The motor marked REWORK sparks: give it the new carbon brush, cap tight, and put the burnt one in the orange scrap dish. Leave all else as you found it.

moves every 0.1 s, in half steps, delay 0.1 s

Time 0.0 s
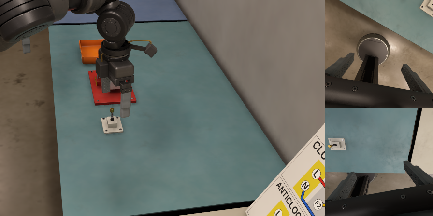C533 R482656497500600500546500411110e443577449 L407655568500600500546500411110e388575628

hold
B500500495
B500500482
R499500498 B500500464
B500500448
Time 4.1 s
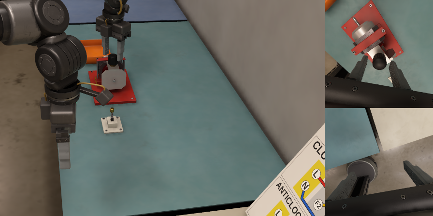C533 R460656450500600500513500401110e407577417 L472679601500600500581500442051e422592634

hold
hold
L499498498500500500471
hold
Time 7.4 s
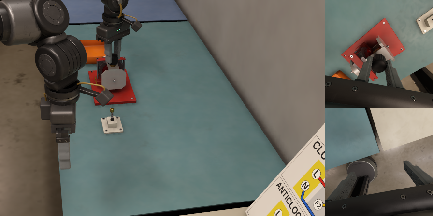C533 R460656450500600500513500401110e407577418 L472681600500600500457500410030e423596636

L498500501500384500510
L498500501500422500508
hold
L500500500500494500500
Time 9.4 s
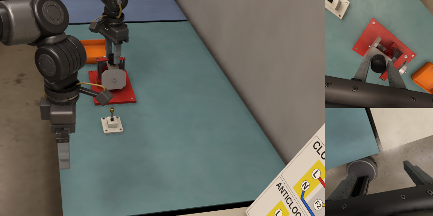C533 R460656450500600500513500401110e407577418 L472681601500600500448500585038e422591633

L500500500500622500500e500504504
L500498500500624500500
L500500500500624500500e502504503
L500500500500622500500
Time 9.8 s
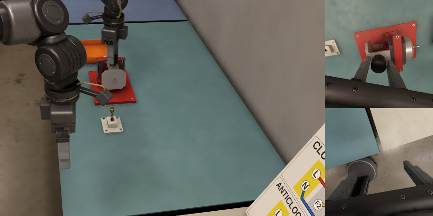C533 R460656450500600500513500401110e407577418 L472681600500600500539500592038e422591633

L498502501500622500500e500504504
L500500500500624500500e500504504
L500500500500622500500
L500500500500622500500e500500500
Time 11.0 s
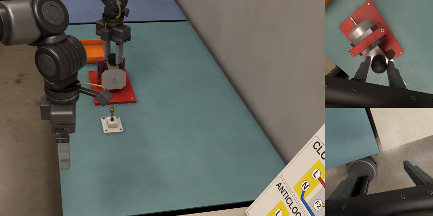C533 R460656450500600500513500401110e407577418 L472682601500600500581500441038e421588631

hold
hold
hold
hold
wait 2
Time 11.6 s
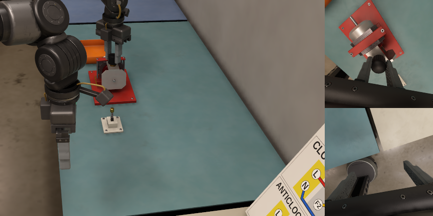C533 R460656450500600500513500401110e407577418 L472682600500600500581500441030e421588631

L498500501500452500500
L498498501500406500500
L498498501500380500500
L498498501500378500500
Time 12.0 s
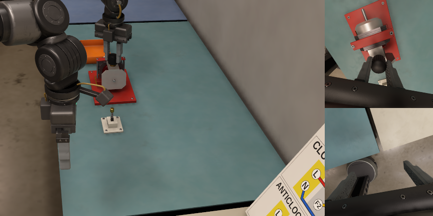C533 R460656450500600500513500401110e407577418 L472682600500600500597500477030e421590632

L500498500500376500500
L500498500500376500500
L500498500500376500500
L500498500500378500500e502510508
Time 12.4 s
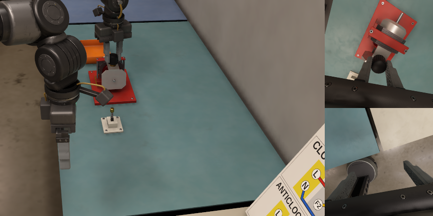C533 R460656450500600500513500401110e407577418 L472682600500600500582500557030e423595635

L500498500499378498500e500504504
L501498502500378500500e497496499
L501498502500378500500
L501498502500376500500e498496501
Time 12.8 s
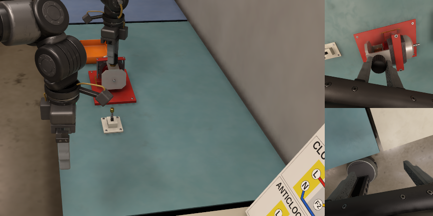C533 R460656450500600500513500401110e407577418 L472682600499600500513500599030e424597636

L501498502502378499500
L501498502502378499500e496492497
L501498502502376499500
L501498502502378499500e498492497
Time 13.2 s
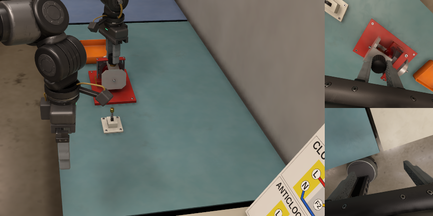C533 R460656450500600500513500401110e407577418 L472681600500600500435500576030e424597636

L499498503502378499500e499496498
L499498503502378499500e498492497
L499498503500376500500e500500500
L499498503500376500500e498494497
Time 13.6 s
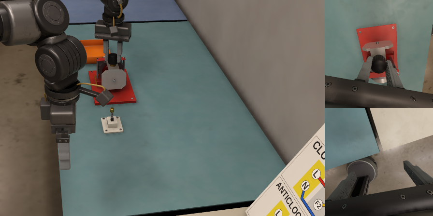C533 R460656450500600500513500401110e407577418 L472681600500600500400500502030e424597636

L499498503500378500500
L499498503500378500500e500496496
L499498503500378500500
L499498503500378500500e500492496
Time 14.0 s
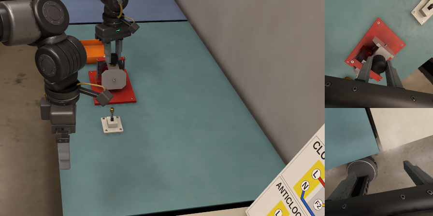C533 R460656450500600500513500401110e407577418 L473681600500600500439500421030e424597636

L499498503501378502500
L499500503500384500510e503504501
L498500501500424500508
L498500501500466500500
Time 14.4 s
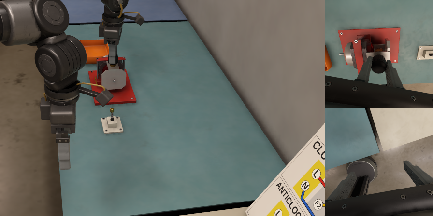C533 R460656450500600500513500401110e407577418 L473681600500600500504500400032e424597637

hold
L498500501500508500500
L500500500500548500500
L500498500500592500500
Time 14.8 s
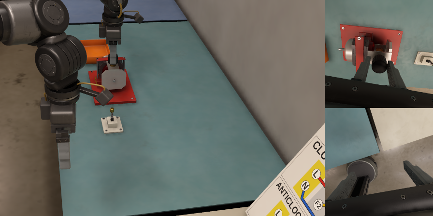C533 R460656450500600500513500401110e407577418 L472681601500600500507500400038e424598637

L499500498501616502500e494476485
L499500498500622500500
L500498500500624500500
L500498500500622500500
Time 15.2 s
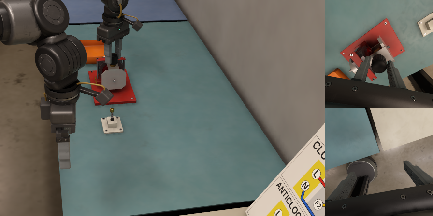C533 R460656450500600500513500401110e407577418 L472681600500600500435500424038e423594635

L500498500500622500500
L498500501500622500500e497492495
L499500503500622500500e498500501
L500500500500622500500e502506503
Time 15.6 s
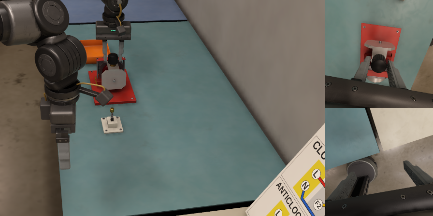C533 R460656450500600500513500401110e407577417 L472681601500600500400500498038e422591633

L500500500500622500500
L500500500500622500500e500500500
L500500500500622500500
L500500500500624500500e499502503
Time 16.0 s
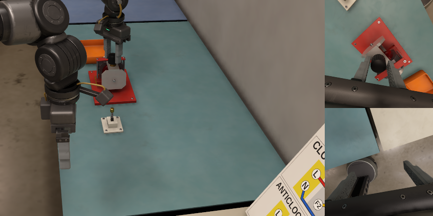C533 R460656450500600500513500401110e407577418 L472681601499600500439500579038e422591633

L500498500500622500500
L500500500500622500500e501506506
L500498500500624500500
L498500501500624500500e500504504
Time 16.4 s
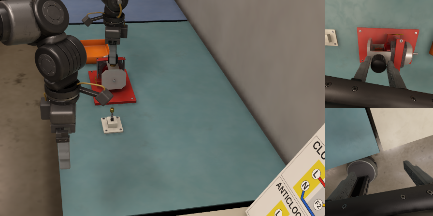C533 R460656450500600500513500401110e407577418 L472681600500600500508500600038e422591633

L500500500500622500500
L500500500500622500500e500504504
L500498500500622500500
L500500500498622501500e499502503
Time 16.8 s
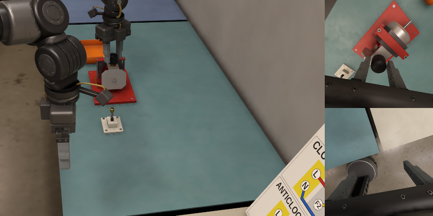C533 R460656450500600500513500401110e407577418 L472681600500600500580500561038e422591633

L500500500500622500500e501504502
L498500501500622500500
L500500500500622500500
L500500500500614500500
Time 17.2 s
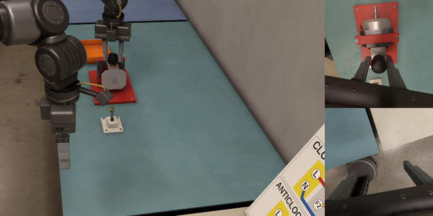C533 R460656450500600500513500401110e407577418 L472681601500600500596500472038e421590632

L499500498500576500500
L500498500500534500500
hold
L501500502500500500483
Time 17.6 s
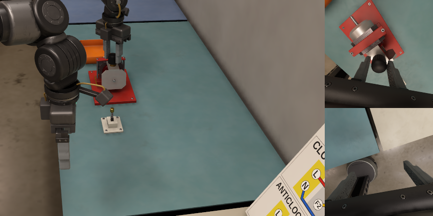C533 R460656450500600500513500401110e407577418 L472681600500600500581500441038e421588631

hold
hold
hold
hold
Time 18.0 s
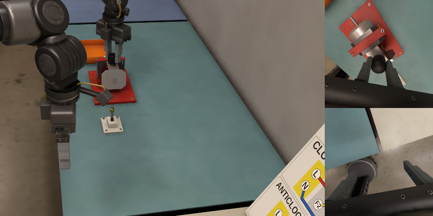C533 R460656450500600500513500401110e407577418 L473681601500600500581500441030e421588631

hold
L498500501500452500500
L497500499500406500500
L498500501500380500500
L500500500500378500500
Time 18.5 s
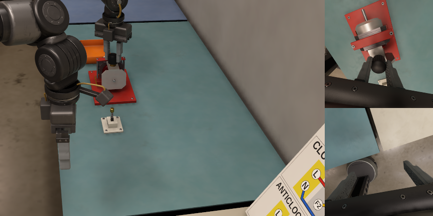C533 R460656450500600500513500401110e407577418 L472681601500600500597500477030e421590632

L500500500500378500500
L500500500500378500500
L500500500500376500500
L500500500500376500500e503508505
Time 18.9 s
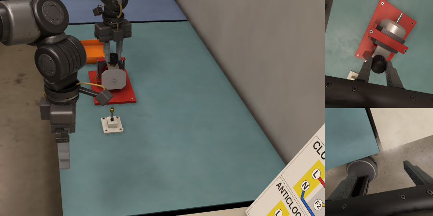C533 R460656450500600500513500401110e407577418 L472681601500600500583500557030e423595635

L500500500500376500500e501502502
L500500500500378500500e499496498
L501500502500378500500e498500501
L501500502500378500500e497496499
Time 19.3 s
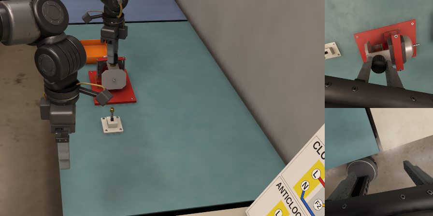C533 R460656450500600500513500401110e407577418 L472681600500600500513500599030e424596636

L501500502500378500500
L501500502500376500500e500498500
L501500502500376500500e500498500
L502500503500376500500e497494499
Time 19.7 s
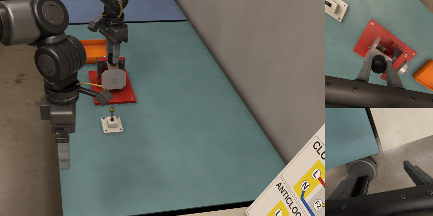C533 R460656450500600500513500401110e407577418 L472681600500600500435500576030e424597636

L502500503500378500500e499502503
L500500504502378499500e498498501
L500500504502378499500e500500500
L500500504500376500500e499496498
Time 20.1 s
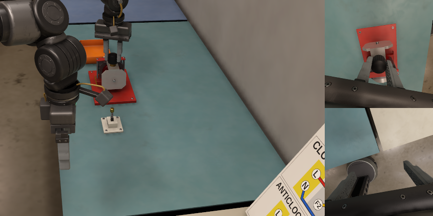C533 R460656449500600500513500401110e407577417 L472681600500600500400500503030e424596636

L500500504500378500500e500500500
L499500503502376499500e499498498
L497500504500376500500e500500500
L497500504500376500500e500498500
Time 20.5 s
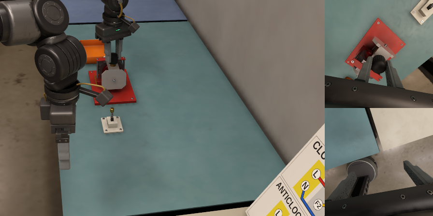C533 R460656450500600500513500401110e407577418 L473681600500600500431500427030e423596636

L497500504501378502500
L497500504501386502510e505512504
L497500502500424500508
L497500502500468500500
